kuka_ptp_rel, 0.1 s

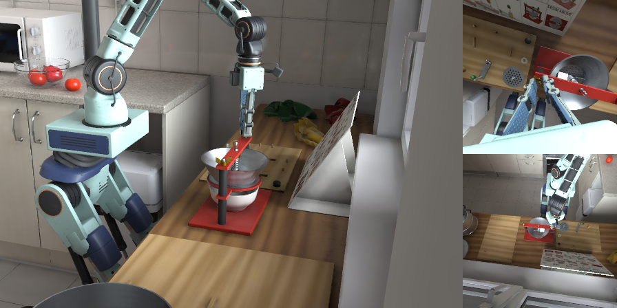R joints -46 28 -60 107 28 61 -56, 474 -12 207, 0 0 -100, 50 -86 0, 17. Torso joints 346. Base. Camera 794 -1444 663, -23 91 -34, 97 26 3

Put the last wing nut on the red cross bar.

PTP_REL {A1 -0.88, A2 1.30, A3 -1.72, A4 -0.15, A5 1.60, A6 0.69, A7 8.80}
GRIP(10.4)
